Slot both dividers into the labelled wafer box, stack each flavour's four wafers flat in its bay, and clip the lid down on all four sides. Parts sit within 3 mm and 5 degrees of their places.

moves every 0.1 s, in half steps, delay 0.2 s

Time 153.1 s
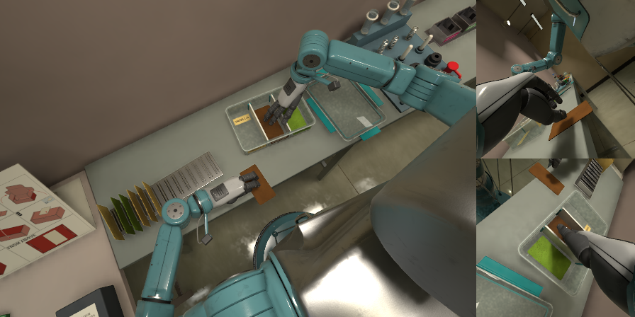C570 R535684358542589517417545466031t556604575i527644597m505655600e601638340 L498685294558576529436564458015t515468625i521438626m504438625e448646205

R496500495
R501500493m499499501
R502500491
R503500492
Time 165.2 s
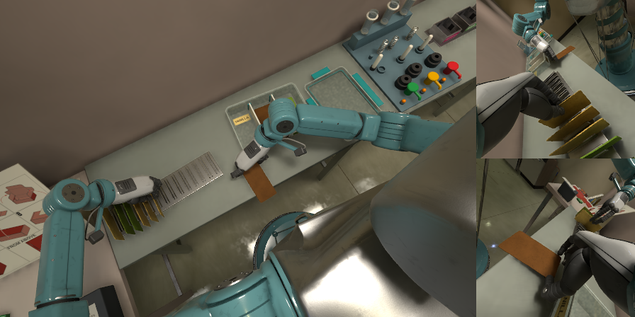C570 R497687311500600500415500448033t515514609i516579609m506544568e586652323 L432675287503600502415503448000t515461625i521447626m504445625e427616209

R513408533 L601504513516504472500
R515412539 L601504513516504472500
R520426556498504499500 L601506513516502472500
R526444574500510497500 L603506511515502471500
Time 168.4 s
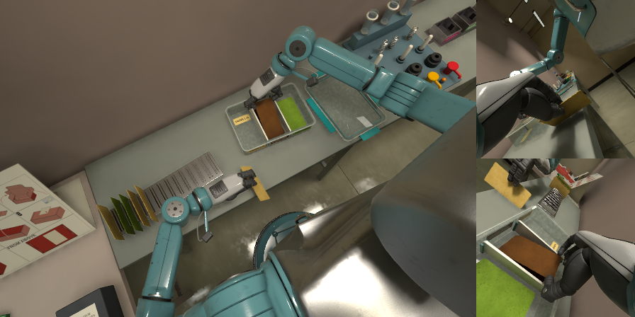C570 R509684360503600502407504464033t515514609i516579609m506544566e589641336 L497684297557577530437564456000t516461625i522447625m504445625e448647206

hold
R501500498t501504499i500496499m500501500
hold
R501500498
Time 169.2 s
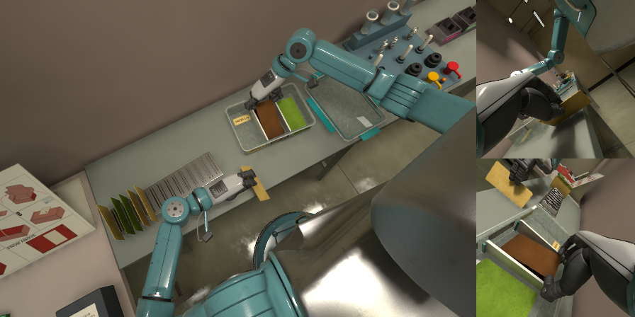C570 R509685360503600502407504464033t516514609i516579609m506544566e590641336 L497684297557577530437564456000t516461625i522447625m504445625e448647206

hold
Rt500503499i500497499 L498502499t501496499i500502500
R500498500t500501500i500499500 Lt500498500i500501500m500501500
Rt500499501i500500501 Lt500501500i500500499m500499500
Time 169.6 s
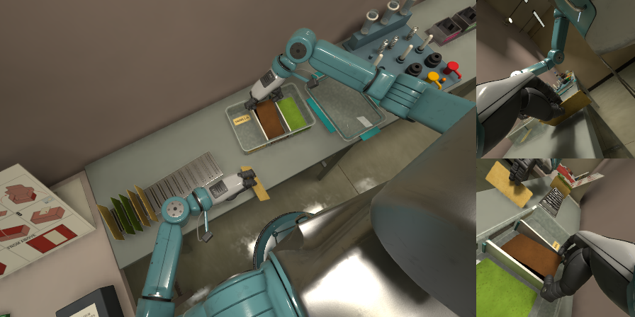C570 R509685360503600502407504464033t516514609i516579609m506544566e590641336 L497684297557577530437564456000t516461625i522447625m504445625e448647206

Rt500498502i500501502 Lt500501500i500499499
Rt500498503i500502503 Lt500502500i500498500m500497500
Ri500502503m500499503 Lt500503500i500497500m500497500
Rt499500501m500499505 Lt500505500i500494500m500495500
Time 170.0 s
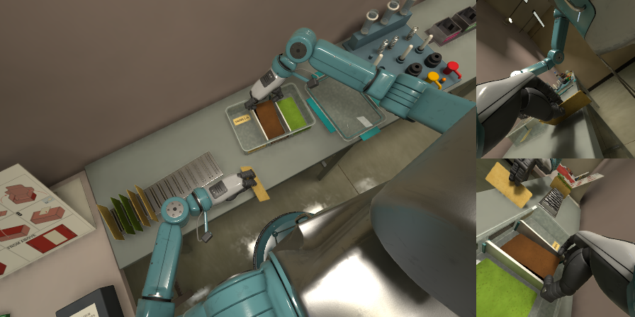C570 R509684360503600502407504464035t516513610i515580610m506544566e590641336 L497684296557577530437564456002t515462625i522446625m504444625e448647206

Rt499500500m500500506 Li500494500
Rm500500505
hold
Rm500500502 Li499499500
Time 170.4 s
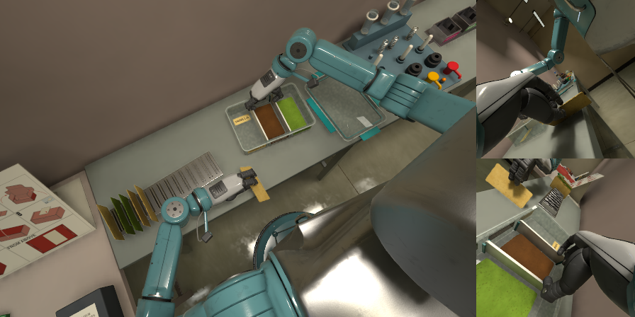C570 R509684360503600502407504464036t516512612i515582613m506544571e590641336 L497684296557577530437564456012t515467625i522440625m504439625e448647206

hold
hold
hold
hold
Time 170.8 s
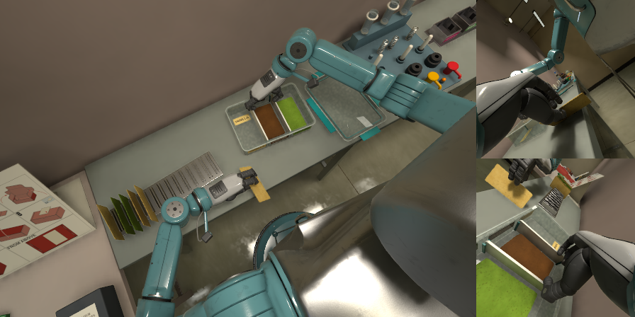C570 R509684360503600502407504464036t515512612i515582613m506544574e590641336 L497684296557577530437564456014t515467625i521439625m504439625e448647206

hold
hold
R500494500 L492500497
R500486500 L488500493
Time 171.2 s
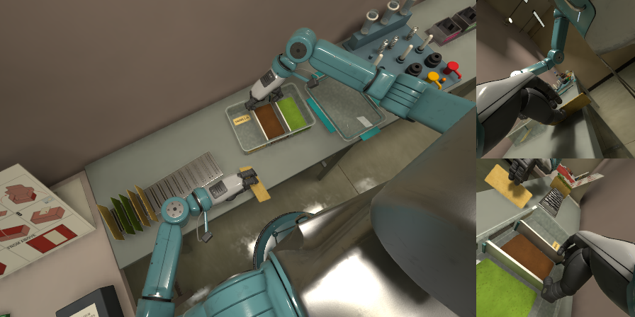C570 R509684360503600502407504464036t515512612i515582613m506544574e590641336 L497684296557577530437564456014t515467625i521439625m504439625e448647206

R500472500 L485492491
R500464500 L480480490
R500470500 L476462489
R500480500 L470448487499500502500
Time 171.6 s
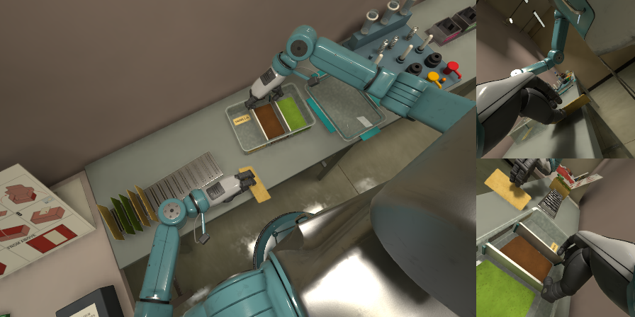C570 R509680360503600502407504464036t515512612i515582613m506544574e590640337 L494683295557577530437564456014t515467625i521439625m504439625e447645204

R500490500 L448448485495502509500
L424458484492502517500e451430492
L407476486488500521500e450428499
L400492488485500526500e458434505
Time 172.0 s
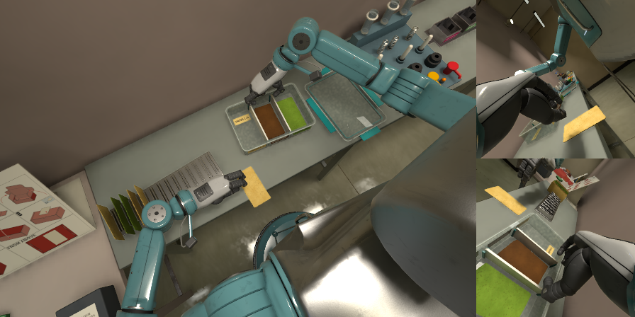C570 R509677360503600502407504464036t515512612i515582613m506544574e590639338 L485673292553580528434560455014t515467625i521439625m504439625e439633201

L397500489485502529500e463440512
L396500490485502529500
L396500490485502529500
L396500490484502531500
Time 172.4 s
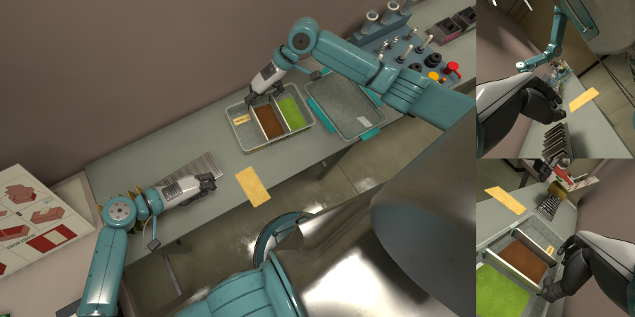C570 R509677360503600502407504464036t515512612i515582613m506544574e590639338 L463672289537591519424541450014t515467625i521439625m504439625e431620203

L396500490484502531500
L398500492485500529500
L403502491486500527500
L416504491488502526500
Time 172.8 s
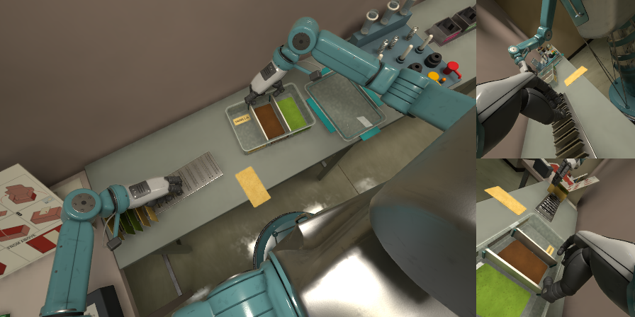C570 R509677360503600502407504464036t515512612i515582613m506544574e590639338 L440672286517598508417518448014t515467625i521439625m504439625e427614207

L444510494491502518500
L474516498495500509500
L491514498
hold
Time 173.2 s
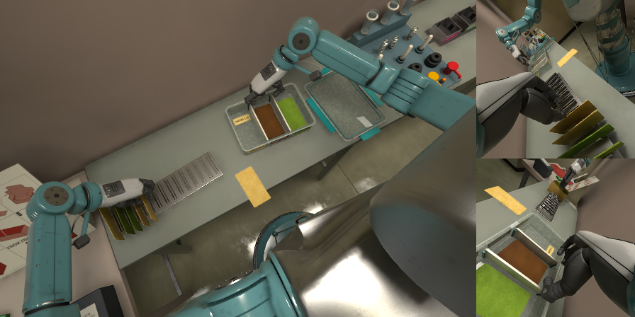C570 R509677360503600502407504464036t515512612i515582613m506544574e590639338 L424674284502600500415502448014t515467625i521439625m504439625e426615210

hold
L502500501
hold
Rt514507503i500509502m500500505
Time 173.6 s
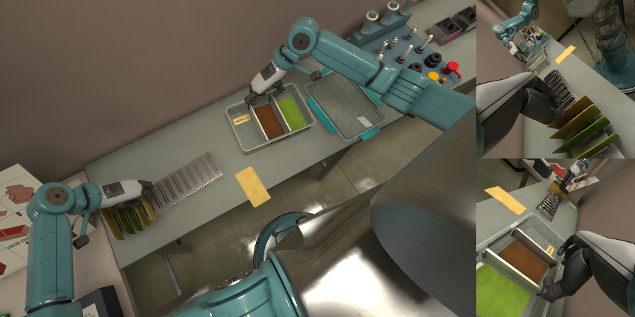C570 R509677360503600502407504464036t515512612i515582613m506544574e590639338 L423675284501600500415501447014t515467625i521439625m504439625e427616210

Rt540526500i502525504m499510532
Rt553548488i505547494m497553551
Rt542564472i508547486m498598530
Rt509566463i509534482m500598495
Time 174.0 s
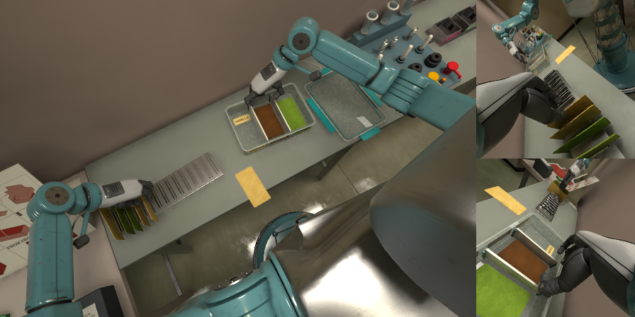C570 R509677360503600502407504464033t542525615i516599617m505546594e590639338 L423675284501600500415501447014t515467625i521439625m504439625e427616210

Rt488549471i507513490
Rt481528482i504507493m501521483
Rt490510494m500506494
Rt493503500
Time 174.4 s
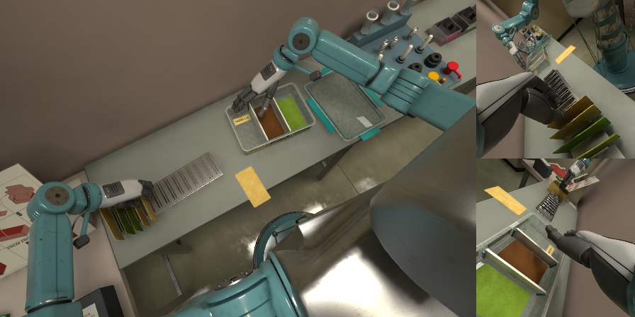C570 R509677360503600502407504464032t566598576i526640600m504650606e590639338 L424675284501600500415501447014t515467625i521439625m504439625e427616210

R503498500500500497500
R510496500501500496500t497501501
R522490497503500490500
R538484497506500482500
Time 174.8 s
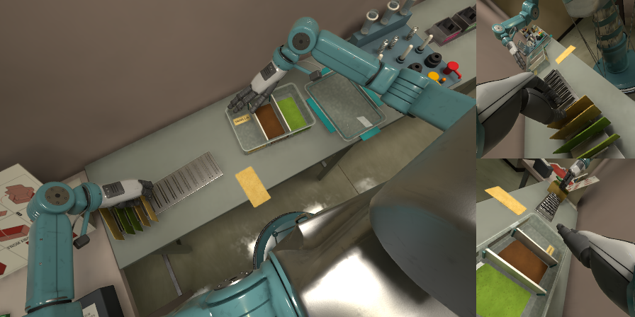C570 R509676360505600502407505464030t556604575i527644597m504653602e590639338 L424675284501600500415501447014t515467625i521439625m504439625e427616210

R552478495510500477500t501500500
R561476494512498471500
R566474493512498469500
R566474493510500467500
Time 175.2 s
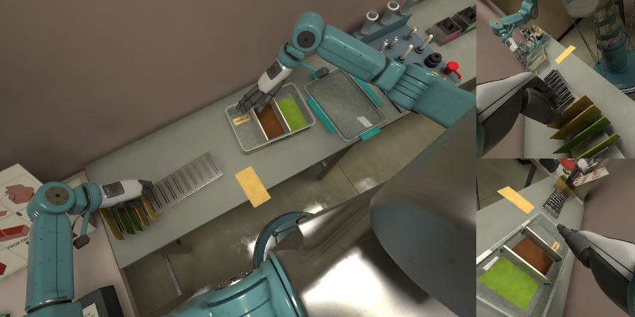C570 R519673359518598508409519465030t556604575i527644597m504653602e595637341 L423675284501600500415501447014t515467625i521439625m504439625e427616210

R559488495509500472500t499501500
R544510496507500478500
R528530496504500485500
R513546500
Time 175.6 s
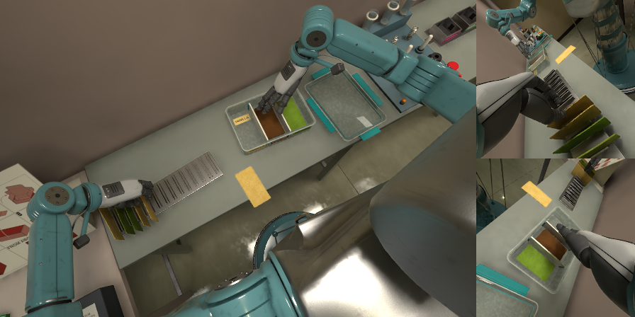C570 R533669358538591516415541466030t556604575i527644597m504653602e599634343 L424675284501600500415501447014t515467625i521439625m504439625e427616210

R503548500
R500538500
R498522499
hold
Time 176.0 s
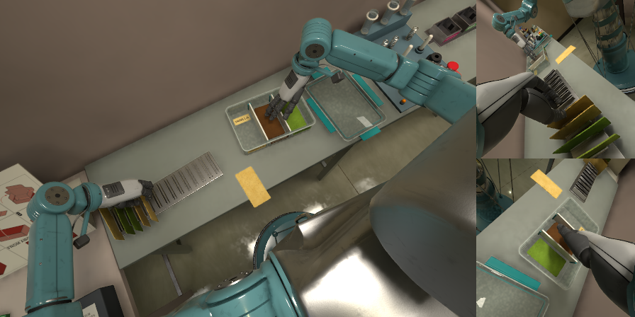C570 R535678358542589516417546467030t556604574i527644597m504653602e600637341 L424675284501600500415501447014t515467625i521439625m504439625e427616210

R500502500
hold
hold
R500506500
R502514501502498501500
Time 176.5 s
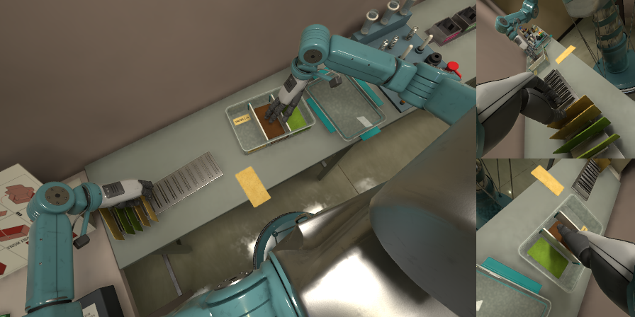C570 R535680358542589516417545467030t556604574i527644597m504653602e600638341 L424675284501600500415501447014t515467625i521439625m504439625e427616210

R502514501
R500510500
R498508499
R498506499
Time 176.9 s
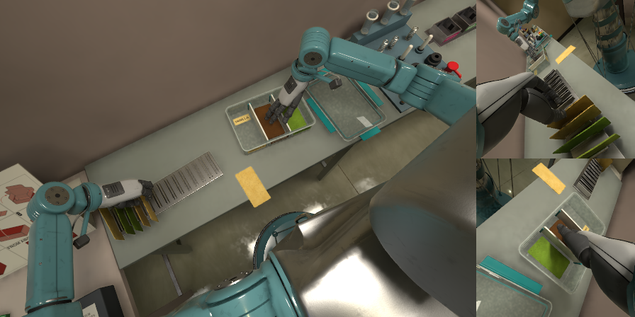C570 R536682358542589517417545466030t556604574i527644597m504653602e601638340 L424675284501600500415501447014t515467625i521439625m504439625e427616210

R500504500
hold
hold
Rm500501500
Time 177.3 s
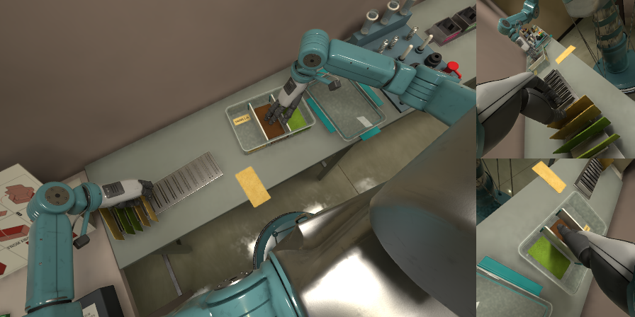C570 R535683358541589517417545466030t556604574i527644597m504653602e601639340 L424675284501600500415501447014t515467625i521439625m504439625e427616210

hold
R501500498
Rm500500499
R501500498
Rm500499500
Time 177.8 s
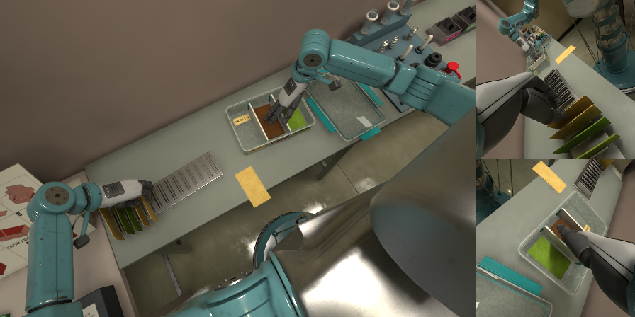C570 R536683358541589517417545466030t556604574i527644597m504654601e601639340 L424675284501600500415501447014t515467625i521439625m504439625e427616210

R501498498m500501498
R500494500
R500488500
R500478500m500503495
